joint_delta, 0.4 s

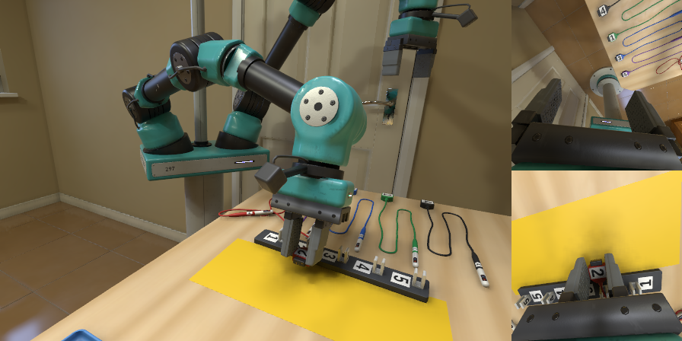R joints -15 76 43 -39 66 88, 864 -100 855, 15 -24 -96, -85 -53 0, 25. L joints -8 32 79 -21 73 14, 677 295 1112, 0 0 -100, 0 -100 0, 94. Camera 1142 -310 1066, -86 42 -28, 43 90 3

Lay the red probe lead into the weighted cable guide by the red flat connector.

R521530434505516461476
